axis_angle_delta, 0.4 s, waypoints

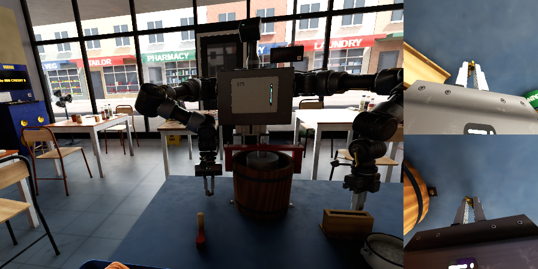R 397 -198 26, 21 3 -98, 16 -99 0, 14. L 463 323 34, 0 0 -100, -52 86 0, 15. Base. Camera 1150 -84 482, -95 -17 -26, -16 99 -5

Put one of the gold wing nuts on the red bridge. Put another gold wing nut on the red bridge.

right position: -0.1 0.0 9.9; gripper: 0.0
left position: 1.1 -2.6 13.7; rotation: 0.01 0.15 -0.99 1.2; gripper: 0.0
base: 0.0 0.0 0.0
